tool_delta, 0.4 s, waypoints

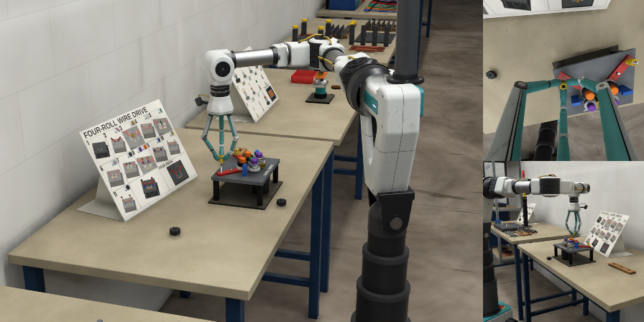R -70 775 2117, 0 100 0, 88 0 47, 11, tips 0 -12 199, 10 6 199, -11 6 199. Base. Camera 927, 0 35 94, 100 1 0

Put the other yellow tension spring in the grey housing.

R500500510500500500489t500506498i490495496m509494496 B500500500
